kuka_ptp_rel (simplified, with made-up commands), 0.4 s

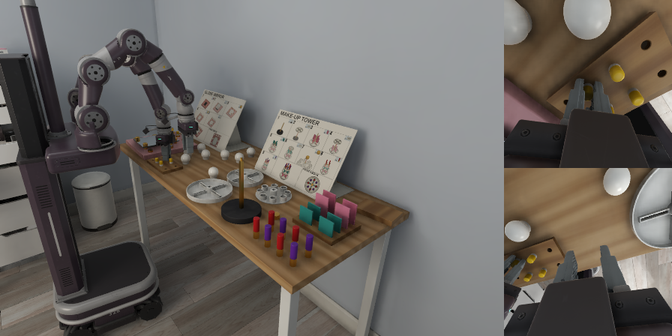R joints -1 11 32 102 0 35 1, 409 -183 129, 0 0 -100, 1 -100 0, 36. L joints -30 26 36 98 0 20 -12, 363 12 30, 0 0 -100, -67 -74 0, 14. Torso joints 628. Base. Camera -4 -1439 600, 46 79 -40, 87 -50 1

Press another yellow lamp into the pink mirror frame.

R: PTP_REL {A1 -0.01, A2 -0.07, A3 0.02, A4 0.07, A5 -0.01, A6 -0.04, A7 0.02}
L: PTP_REL {A1 0.01, A2 -2.87, A3 -1.09, A4 1.58, A5 -0.08, A6 2.37, A7 0.06}
L: GRIP(0.5)
